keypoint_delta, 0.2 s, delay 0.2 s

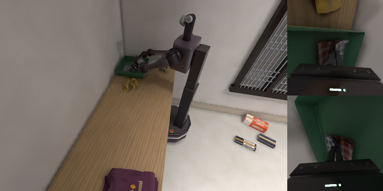R -119 1090 1688, -71 70 4, 69 70 -15, 4. L -148 1091 1545, -69 71 15, -69 -70 15, 3. Base. Camera 1145, 2 70 71, 100 -2 0

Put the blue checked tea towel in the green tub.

R512511497506506500500500501 L512511498505505498499499500 B500500500
